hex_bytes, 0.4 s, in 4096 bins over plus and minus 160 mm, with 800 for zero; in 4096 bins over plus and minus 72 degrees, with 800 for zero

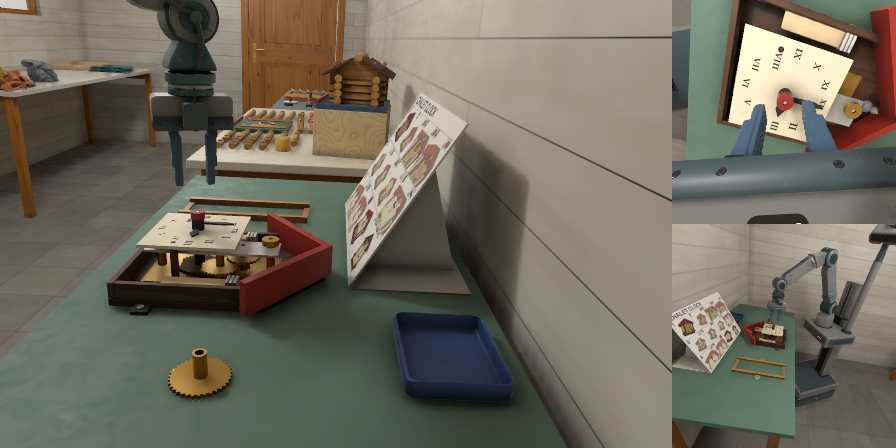R -204 205 739, -1 100 0, 93 0 37, 35. Base. Camera 1186, 2 35 94, 100 -5 0

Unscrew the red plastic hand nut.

7A57FD927800800800AED800800800
